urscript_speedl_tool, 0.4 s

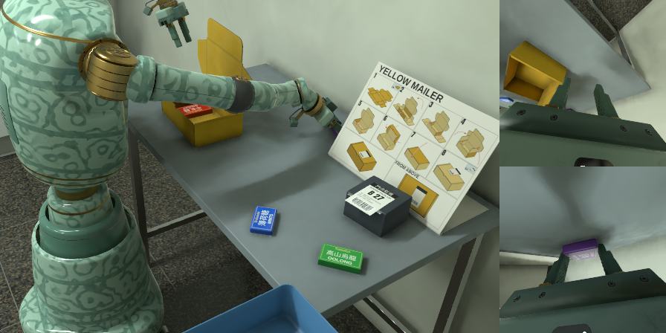R 312 845 1468, 72 67 19, -25 0 97, 54. L -208 692 1771, 37 90 -21, 50 0 87, 45. Base. Camera 864, 2 56 83, 100 -3 0

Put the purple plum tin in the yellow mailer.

speedl(in_tool([-0.040, 0.002, -0.081, 0.00, 0.10, 0.00]), a=5) # right
rq_move(135) # right
speedl(in_tool([0.000, 0.000, 0.000, 0.00, 0.00, 0.00]), a=5) # left
rq_move(151) # left
set_base([0.000, 0.000, 0.000])
